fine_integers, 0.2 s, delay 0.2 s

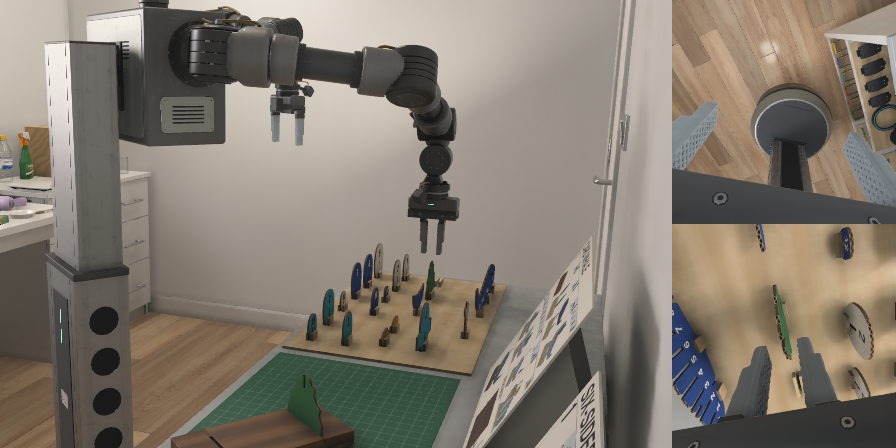R 565 -361 123, 0 0 -100, -58 81 0, 24. L 501 170 332, 0 0 -100, 0 -100 0, 110. Base. Camera -604 -1583 515, 58 79 -20, 81 -59 3
56518,-36111,12325,9629,-29845,24,2444,50127,16967,33184,31408,2,-11,11000,0,0,0

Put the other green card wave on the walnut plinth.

56539,-36217,11895,9674,-29876,4,2444,50060,16833,33256,31415,2,-5,11000,6,-1,-4
